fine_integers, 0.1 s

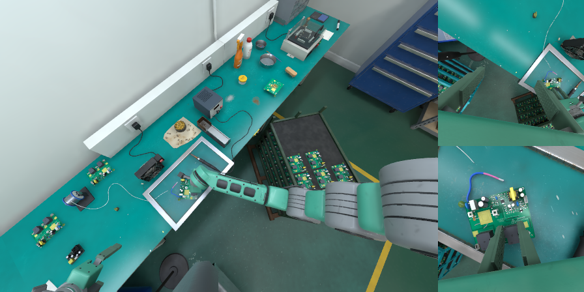R 413 -20 769, 25 21 -95, 64 -77 0, 24. L 384 345 1013, 13 -6 -99, 35 -93 10, 104. Base. Camera 237 -42 1601, 24 -27 -93, -75 -66 0
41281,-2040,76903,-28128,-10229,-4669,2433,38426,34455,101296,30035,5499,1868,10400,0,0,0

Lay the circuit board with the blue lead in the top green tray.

41285,-2036,77311,-28133,-10237,-4661,85,38424,34454,101297,30035,5499,1868,10400,0,0,0
